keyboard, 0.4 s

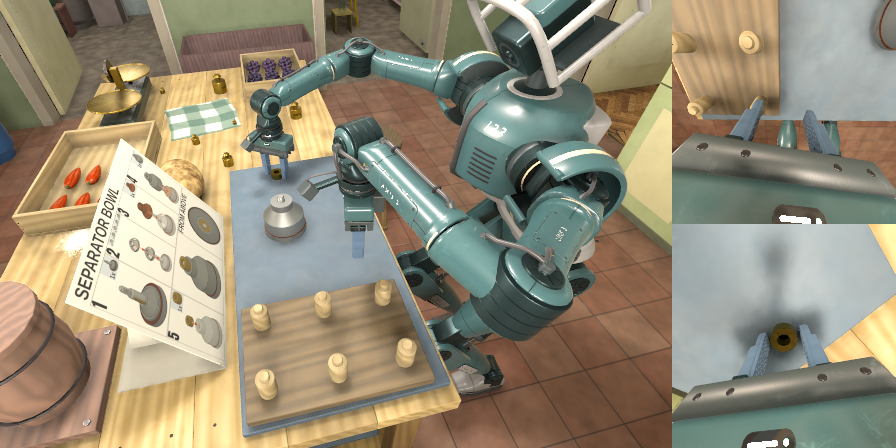R -190 646 894, -1 100 0, -93 -1 37, 43. L 25 514 495, 0 100 -2, 0 2 100, 57. Base. Camera 676, -2 69 72, 100 3 0

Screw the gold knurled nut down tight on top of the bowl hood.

R> x18
